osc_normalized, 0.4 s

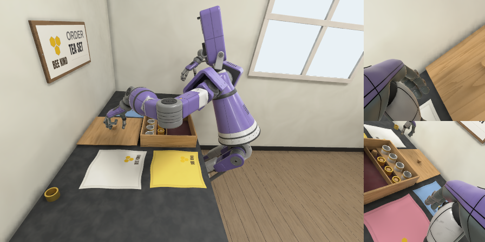R 365 -260 283, 0 0 -100, 53 85 0, 96, tips 15 -12 123, 21 106 124, 4 106 125, -13 107 122. L 461 432 141, 0 0 -100, -85 -52 0, 50, tips 15 -14 125, 24 -79 125, 6 -79 125, -10 -40 66. Base. Camera -171 985 648, 36 -79 -49, -88 -46 10

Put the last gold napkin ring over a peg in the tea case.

[0.000, 0.000, 0.000, 0.000, 0.000, 0.000, -1.00, 0.000, 0.000, 0.000, 0.000, 0.000, 0.000, 0.000, 0.000, 0.000, 0.000, 0.000, 0.000, 0.104, 0.174, -0.025, -0.001, 0.006, 0.425, -0.06, 0.000, 0.000, 0.000, 0.000, 0.000, 0.000, 0.000, 0.000, 0.000, 0.000, 0.000, 0.000, 0.000, 0.000, 0.000]
